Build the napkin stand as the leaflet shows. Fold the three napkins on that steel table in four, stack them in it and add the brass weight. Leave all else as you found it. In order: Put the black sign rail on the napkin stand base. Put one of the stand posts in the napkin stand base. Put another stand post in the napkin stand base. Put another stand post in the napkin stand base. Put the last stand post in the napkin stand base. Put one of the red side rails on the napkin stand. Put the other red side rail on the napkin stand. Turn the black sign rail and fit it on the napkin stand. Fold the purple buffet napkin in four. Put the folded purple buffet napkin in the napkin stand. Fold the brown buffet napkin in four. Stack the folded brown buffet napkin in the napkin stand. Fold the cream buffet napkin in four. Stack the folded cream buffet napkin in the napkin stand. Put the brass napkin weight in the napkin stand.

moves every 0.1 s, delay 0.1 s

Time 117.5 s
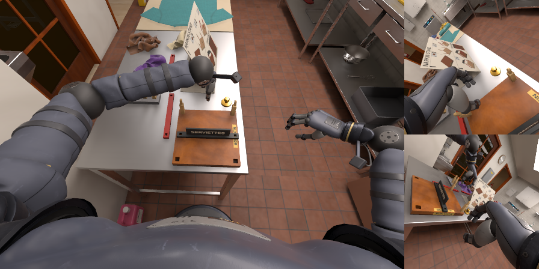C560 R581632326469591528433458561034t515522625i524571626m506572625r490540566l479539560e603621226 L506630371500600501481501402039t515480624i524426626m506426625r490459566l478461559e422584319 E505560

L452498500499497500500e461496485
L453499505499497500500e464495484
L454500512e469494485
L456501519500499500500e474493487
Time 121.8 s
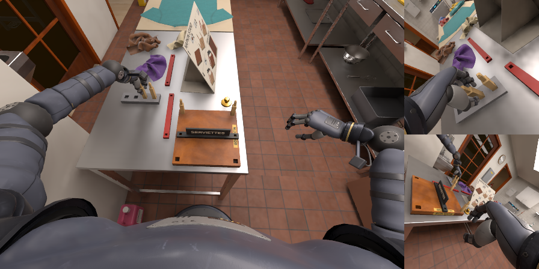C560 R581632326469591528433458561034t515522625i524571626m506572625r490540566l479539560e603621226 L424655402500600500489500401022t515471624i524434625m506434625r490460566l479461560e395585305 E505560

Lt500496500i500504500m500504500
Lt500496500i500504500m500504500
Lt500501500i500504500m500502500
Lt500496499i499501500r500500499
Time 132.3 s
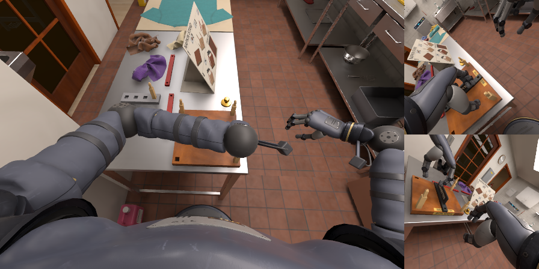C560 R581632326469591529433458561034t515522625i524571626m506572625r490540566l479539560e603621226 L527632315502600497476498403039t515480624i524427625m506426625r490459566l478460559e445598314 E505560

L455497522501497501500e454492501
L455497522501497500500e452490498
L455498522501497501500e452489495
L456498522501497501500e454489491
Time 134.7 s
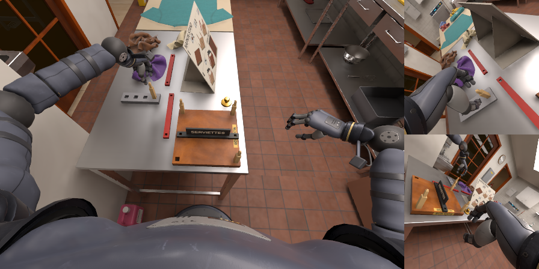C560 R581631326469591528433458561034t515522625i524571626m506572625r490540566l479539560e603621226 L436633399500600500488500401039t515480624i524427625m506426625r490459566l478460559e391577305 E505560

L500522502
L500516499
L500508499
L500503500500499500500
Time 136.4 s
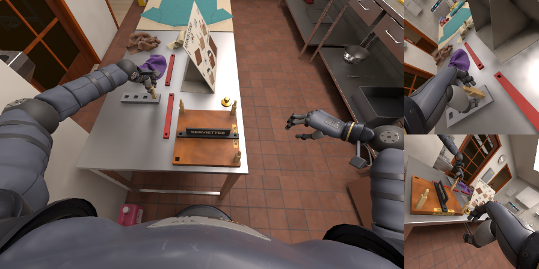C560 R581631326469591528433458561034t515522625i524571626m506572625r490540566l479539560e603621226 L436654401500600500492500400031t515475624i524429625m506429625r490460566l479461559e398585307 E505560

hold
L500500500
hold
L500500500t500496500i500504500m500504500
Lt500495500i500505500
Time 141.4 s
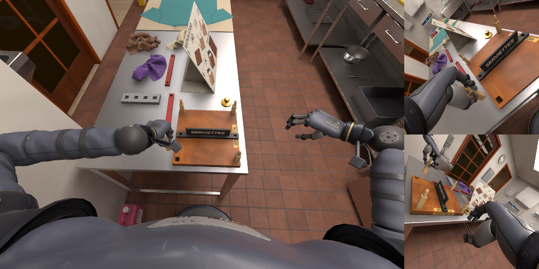C560 R581632326469591528433458561034t515522625i524571626m506572625r490540566l479539560e603621226 L467642320500600500477500403008t516466624i523445625m506439625r490457556l478458551e380589286 E505560

L514507487500501500500e512513505
L507508493e507509501
L502507498e502504499
L500504500e500501499
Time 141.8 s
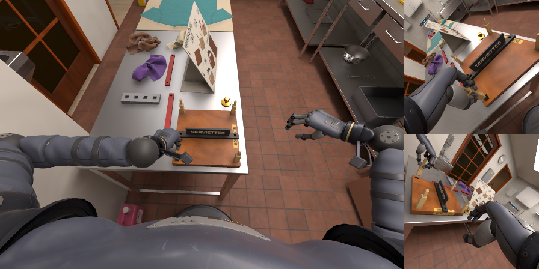C560 R581632326469591528433458561034t515522625i524571626m506572625r490540566l479539560e603621226 L473645314500600500476500403008t516466624i523445625m506439625r490457556l478458551e385594289 E505560

hold
hold
hold
hold
L499502500501501500500
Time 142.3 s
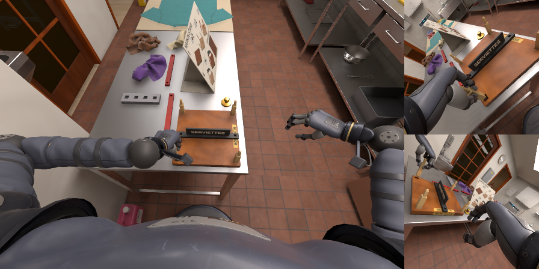C560 R581632326469591528433458561034t515522625i524571626m506572625r490540566l479539560e603621226 L473646314500600500475500403008t516466624i523445625m506439625r490457556l478458551e385595289 E505560

L499504499t498489497i500501500m500511495
L500505498501502500500
L500505499501502500500
hold
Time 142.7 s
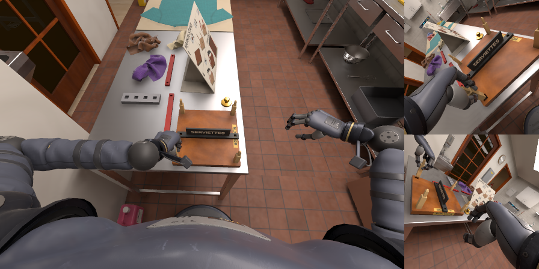C560 R581632326469591528433458561034t515522625i524571626m506572625r490540566l479539560e603621226 L473647314500600501473501404009t515466624i523445625m507439625r490457556l478458551e385595288 E505560

L500503500
L500504500
L500505500
L500505500
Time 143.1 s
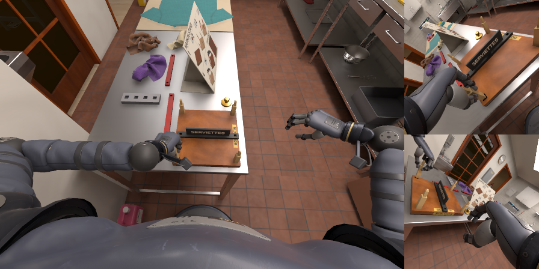C560 R581632326469591528433458561034t515522625i524571626m506572625r490540566l479539560e603621226 L473649314500600501473501404009t515466624i523445625m507439625r490457556l478458551e385595287 E505560

L500506499
L500506499
L500507500
L500506500
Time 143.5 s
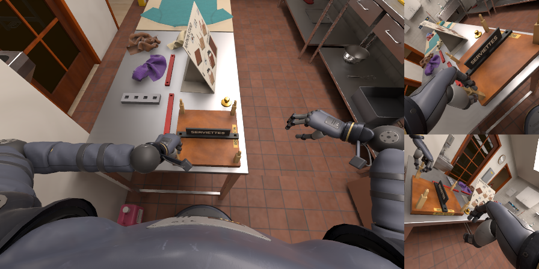C560 R581632326469591528433458561034t515522625i524571626m506572625r490540566l479539560e603621226 L473652314500600501473501404009t515466624i523445625m507439625r490457556l478458551e385596287 E505560

L500506500
L500506500i500500499m499512494
L500506500
L500505500
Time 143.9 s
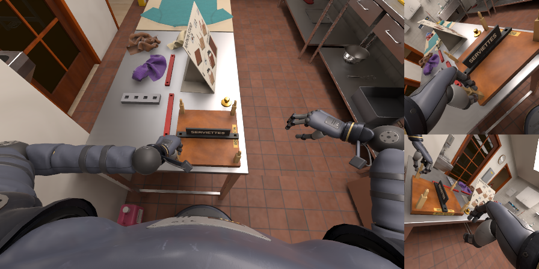C560 R581632326469591528433458561034t515522625i524571626m506572625r490540566l479539560e603621226 L473654314500600501473501404008t515466624i523445624m506439625r490457556l478458551e385597286 E505560

L499505500
hold
hold
Lt498488496m500510496
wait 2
L499502500t499494498m499505498
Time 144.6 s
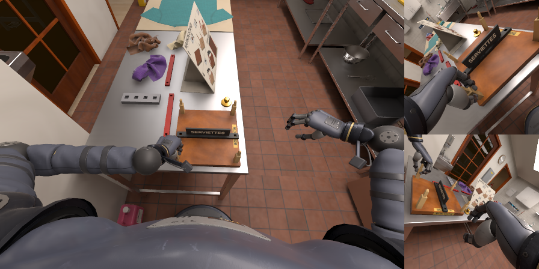C560 R581632326469591529433458561034t515522625i524571626m506572625r490540566l479539560e603621226 L473655314500600502473502404009t515466624i523445624m507440624r490457556l478458551e385598286 E505560

L499501500t500500501m499500500
L499501500t500501500i500498500m500499500
Lt500502500i500497500m500498500
Lt500503499i500495500m500497499
Lt500508500i501489501m500492500r500501502l500501501
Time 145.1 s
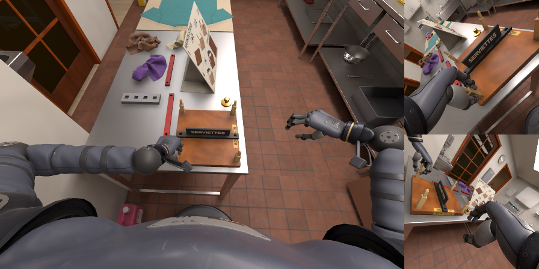C560 R581632326469591528433458561034t515522625i524571626m506572625r490540566l479539560e603621226 L473655314500600501473501404013t515469624i523443624m506438625r490457556l478458551e385598285 E505560

L500499500t500510500i500487501m500490500r500500504l501502505
Li500489501m500492501r500501504l500501503
Ll501502503
Lr500503504l501502503
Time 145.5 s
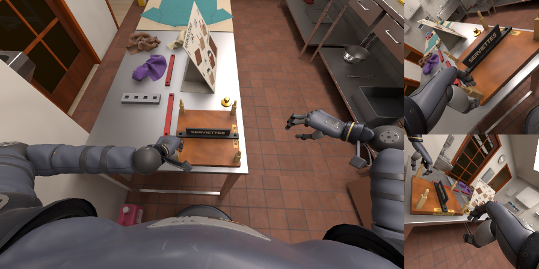C560 R581632326469591528433458561034t515522625i524571626m506572625r490540566l479539560e603621226 L473655314500600501473501404035t515478624i524429625m506428625r490458560l478460555e385598285 E505560

Lr500502504
L499498500t500501500i500498500m500499500
L498493500r500500502l500500501
L495487500r500500502l500500501
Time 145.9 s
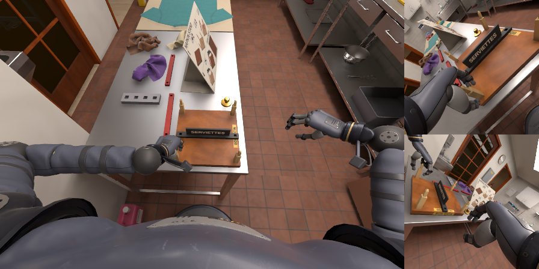C560 R581632326469591528433458561034t515522625i524571626m506572625r490540566l479539560e603621226 L472654314500600501473501404037t515479624i524427625m506427625r490460564l479462558e385597285 E505560

L492483501e491486501
L484483503l500499501
L472486506
L464488508
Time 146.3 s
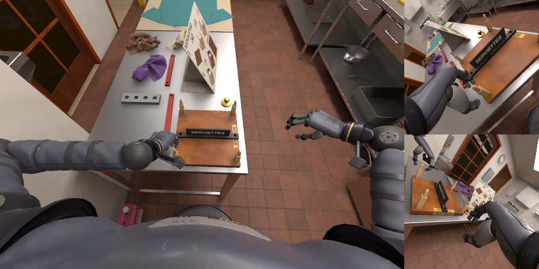C560 R581632326469591528433458561034t515522625i524571626m506572625r490540566l479539560e603621226 L467648315500600501473501404038t515480624i524426625m506426625r490460566l478461559e381592285 E505560

L462490509
L466492512500503500500
L474492517500506500500
L484493522500510500500
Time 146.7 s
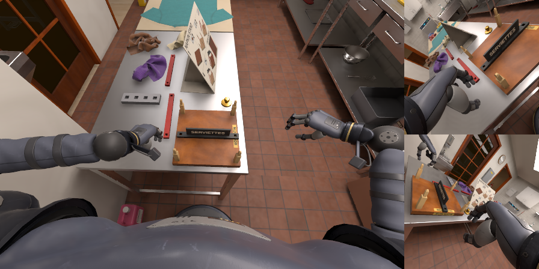C560 R581632326469591529433458561034t515522625i524571626m506572625r490540566l479539560e603621226 L452644320500600501470501405038t515480624i524426625m506426625r490460566l478461559e369578275 E505560

L493495524499515500500
L498496526499517500500
L500496528500517500500
L501496528500517500500
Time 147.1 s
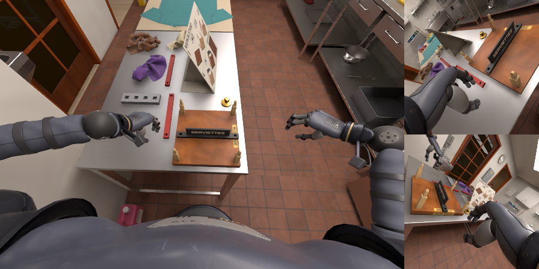C560 R581632326469591528433458561034t515522625i524571626m506572625r490540566l479539560e603621226 L449641330500600500450500413038t515480624i524426625m506426625r490460566l478461559e367572274 E505560

L501496527500517500500
L501496527500517500500
L500496527500517500500e507493518
L500495527500517500500e509496519
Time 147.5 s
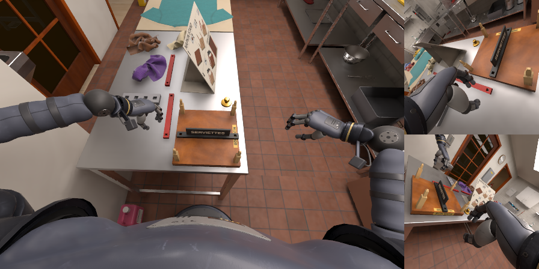C560 R581632326469591529433458561034t515522625i524571626m506572625r490540566l479539560e603621226 L449640342500600500430500429038t515480624i524426625m506426625r490460566l478461559e369571280 E505560

L500495528501517500500e510500518
L501496527500518500500e512501520
L501496527500518500500
L501495527500517500500
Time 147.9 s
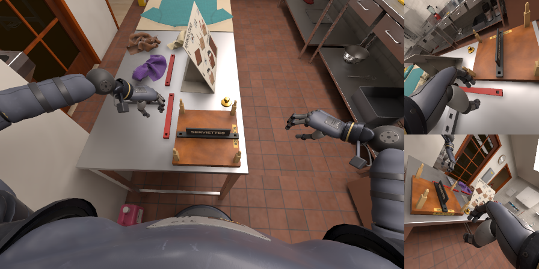C560 R581631326469591528433458561034t515522625i524571626m506572625r490540566l479539560e603620226 L449637355500600500414500450038t515480624i524426625m506426625r490460566l478461559e374569288 E505560

L501496527500517500500
L502497526500518500500
L505499525500518500500
L508502524501517500500
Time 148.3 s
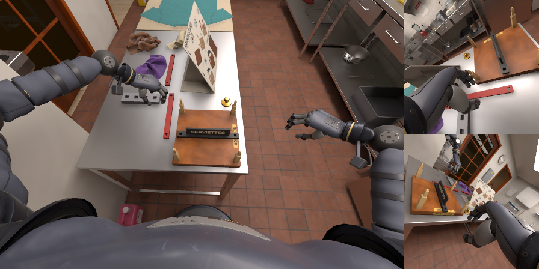C560 R581631326469591529433458561034t515522625i524571626m506572625r490540566l479539560e603621226 L450636366500600499404500474038t515480624i524426625m506426625r490460566l478461559e382572298 E505560

L512505523501517500500
L513507519500515500500
L511506514500512500500
L507504508501508501500
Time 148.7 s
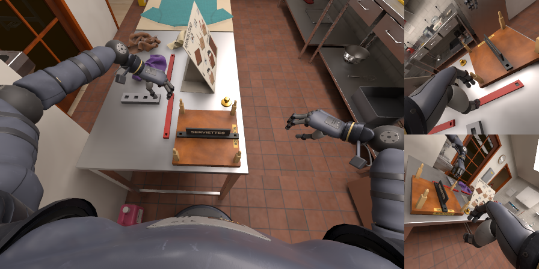C560 R581631326469591528433458561034t515522625i524571626m506572625r490540566l479539560e603621226 L455638375501600499400501497038t515480624i524426625m506426625r490460566l478461559e395576308 E505560

hold
L500500500
hold
hold
